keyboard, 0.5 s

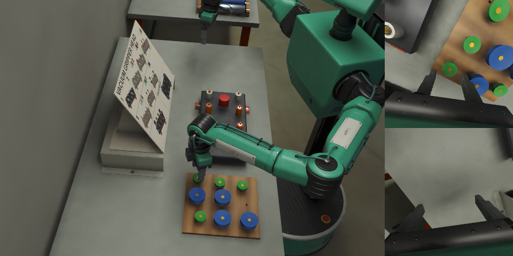R 120 981 1513, 0 100 0, -36 0 -93, 110. L 76 1085 842, 1 100 0, 29 -1 -96, 53. Base. Camera 1151, 4 72 69, 100 -5 0

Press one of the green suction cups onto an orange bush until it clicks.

L> d1 f38 s2
